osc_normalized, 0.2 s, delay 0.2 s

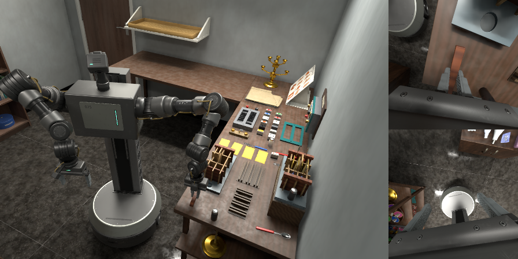R 456 -35 161, 0 0 -100, 0 -100 0, 110. L 389 523 50, 1 1 -100, 27 96 1, 17. Base. Camera 1221 489 1063, -81 0 -58, -4 100 6

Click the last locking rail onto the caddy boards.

[0.000, 0.000, 0.000, 0.000, 0.000, 0.000, -1.00, -0.118, 0.093, 0.222, 0.071, 0.008, 0.369, 0.99, 0.000, 0.000, 0.000]
